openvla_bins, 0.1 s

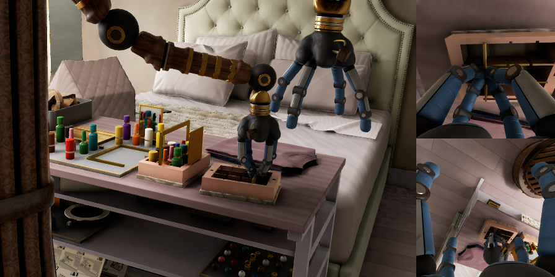R 240 -53 1121, -7 96 26, -77 -22 60, 195, tips 0 -110 179, 109 0 179, 0 109 179, -109 0 179. L 143 101 1514, -3 96 27, -88 10 -46, 2, tips 0 10 178, 11 -1 179, 1 -11 179, -11 1 177. Base. Camera 553, 6 -96 -26

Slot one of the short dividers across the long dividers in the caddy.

128 128 128 128 128 128 255 128 128 128 128 128 128 128 128 128 128 128 128 128 128 128 128 128 128 0 127 140 137 145 124 143 128 111 143 115 132 138 128 128 128
